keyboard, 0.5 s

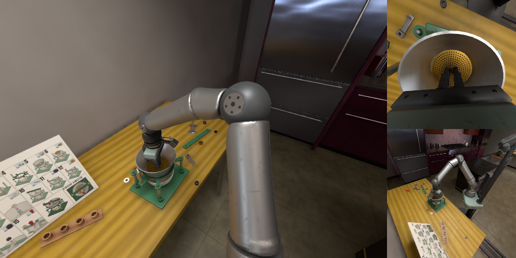R -157 577 478, 0 100 0, -15 0 -99, 10. Base. Camera 703, 0 62 78, 100 0 0

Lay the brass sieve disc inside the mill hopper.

> a1 r6 z12
